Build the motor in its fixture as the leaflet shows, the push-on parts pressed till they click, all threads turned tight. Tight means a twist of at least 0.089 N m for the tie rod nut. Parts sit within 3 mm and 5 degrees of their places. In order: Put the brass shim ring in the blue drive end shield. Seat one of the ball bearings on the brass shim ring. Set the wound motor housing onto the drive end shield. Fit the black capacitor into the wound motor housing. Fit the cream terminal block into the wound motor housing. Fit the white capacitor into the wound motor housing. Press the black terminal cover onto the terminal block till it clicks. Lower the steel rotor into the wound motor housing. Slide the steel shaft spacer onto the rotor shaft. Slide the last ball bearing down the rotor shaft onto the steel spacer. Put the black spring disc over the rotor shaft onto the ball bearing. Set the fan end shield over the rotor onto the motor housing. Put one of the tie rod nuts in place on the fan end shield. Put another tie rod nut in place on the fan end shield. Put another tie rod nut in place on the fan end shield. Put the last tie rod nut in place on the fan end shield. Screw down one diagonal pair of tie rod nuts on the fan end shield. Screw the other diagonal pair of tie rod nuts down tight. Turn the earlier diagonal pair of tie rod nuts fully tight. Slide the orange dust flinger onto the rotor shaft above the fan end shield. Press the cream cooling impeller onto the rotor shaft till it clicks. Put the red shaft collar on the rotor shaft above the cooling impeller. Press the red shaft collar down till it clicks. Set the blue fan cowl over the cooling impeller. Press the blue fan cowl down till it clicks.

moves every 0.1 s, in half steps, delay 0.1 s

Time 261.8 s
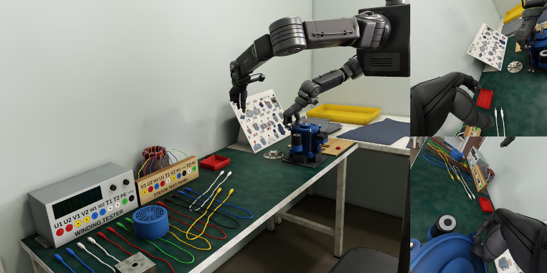C517 R592616632500600500400500498000t515532588i516546591m505538553r492536547l482535543e681555668 L531578588500600500510500401059t513496604i520425605m505425605r491466555l482468550e560508500

Rt501504498i502492496
R502494501t501505497
Rt501506497i501492496
Rt500504498i499495497
Ri499496498
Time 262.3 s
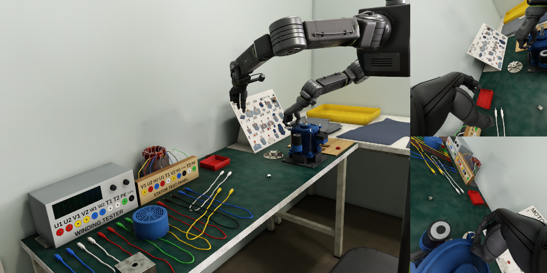C517 R591615633498600501401498514000t515532589i516545591m505538553r492536547l482535543e682560664 L531578588500600500510500401059t513496604i520425605m505425605r491466555l482468550e560508500

Rt501503499i501497499m500499501
Rt501503498r500500501
Rm500499502l500500501
hold
Rr500500501
Rm500500501
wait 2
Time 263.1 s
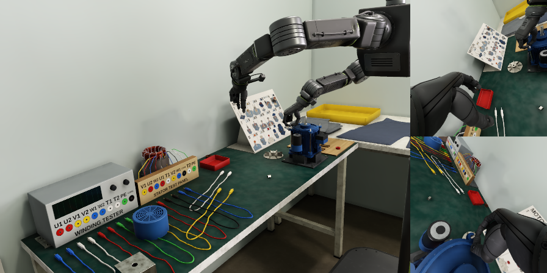C517 R591615633498600501401498514000t515532589i516545592m505537555r492536549l482535544e682560664 L531578588500600500510500401059t513496604i520425605m505425605r491466555l482468550e560508500

hold
Li499500500m500501500
Lt500503500i498496500m500510498
Lt500508500i495491500m499526486
Lt500512499i494488499m500535467
Lt500511499i495490498m501527463
Lt500507499m501512473
hold
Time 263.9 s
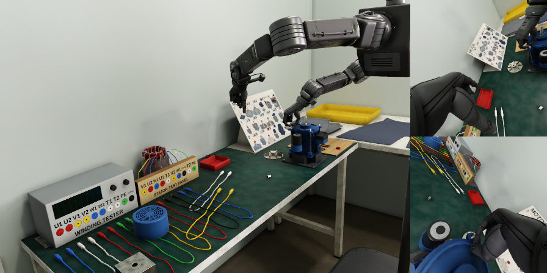C517 R591615633498600501401498514000t515532589i516545592m505537555r492536549l482535544e682560664 L531578588500600500510500401058t513507604i514412605m505461576r491466555l482468550e560508500

Lm500501495
hold
R504482500t501501499i500499499 L509514500t500495501i499506500
R504450500t500499500i500499500 L520540501498498504500t500491500i499511494
R505422503i500501500 L531574500498496508500t500489495i500512492
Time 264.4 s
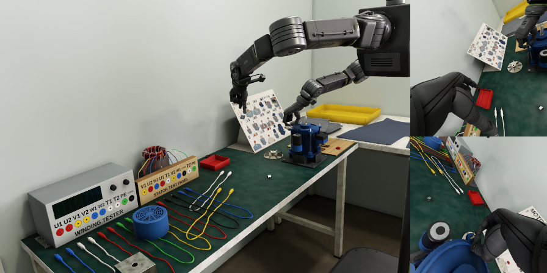C517 R591613632498600501401498514000t516533588i516544592m505537555r492536549l482535544e682560664 L532579588500600500510500401055t513508604i513416605m505464562r491466555l482468550e560508500

R505408507t499492501i499509500m500500503r500499502l500499502e492462530 L542602501497494512500t500487489i500511487e492530521
R514412522500498500500t498488503i498513500m500500505r500498503l500499503 L548618501497494514500t500489487i501510491e492548525
R525422548500496500500t499491502m500500505r500499502l500500503 L553624501498496513500t501489491i501510495e493562528
R543436577500494500500t500496501m500500504r500500502l500500502 L555626502498496513500t501489495i501510498
R555450601500492500500r500500502 L555626500498496513500t501490498i500505499
